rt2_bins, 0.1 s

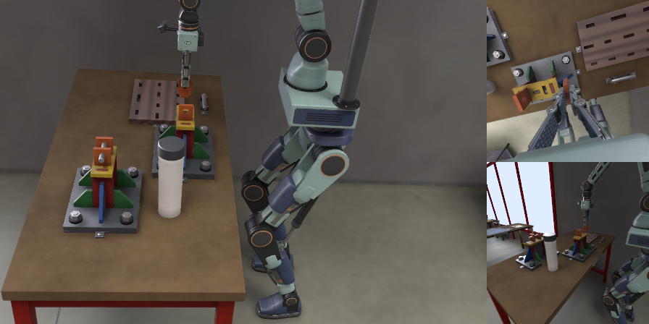R 432 4 976, 1 0 -100, 2 -100 0, 9. Base. Camera 456 1716 1839, -12 -82 -56, -99 8 10

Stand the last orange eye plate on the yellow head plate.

0 127 143 128 129 128 130 255 128 128 128
